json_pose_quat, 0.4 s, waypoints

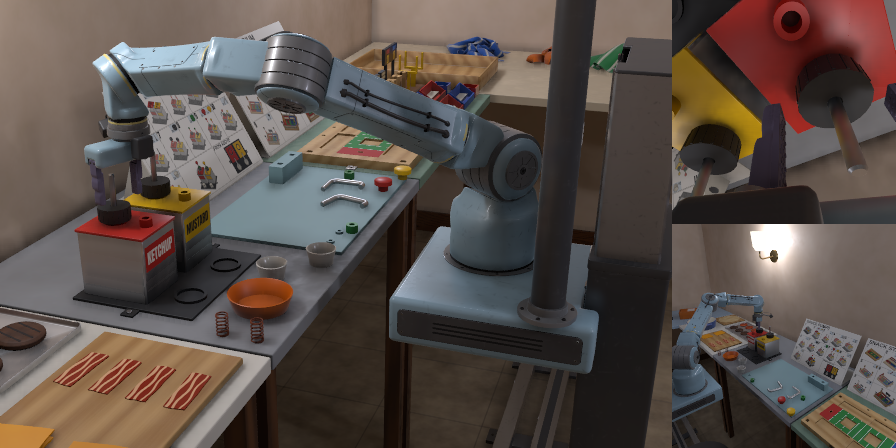R 637 208 173, 0 2 -100, 35 94 1, 63. Base. Camera -178 1432 688, 32 -87 -38, -94 -34 -1
{"arm": {"position": [0.637, 0.208, 0.173], "rotation": [0.004, -0.176, -0.984, -0.008], "gripper": 0.063}, "base": [0.000, 0.000, 0.000]}

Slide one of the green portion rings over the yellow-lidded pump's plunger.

{"arm": {"position": [0.604, 0.163, 0.182], "rotation": [0.003, -0.103, -0.995, -0.008]}}
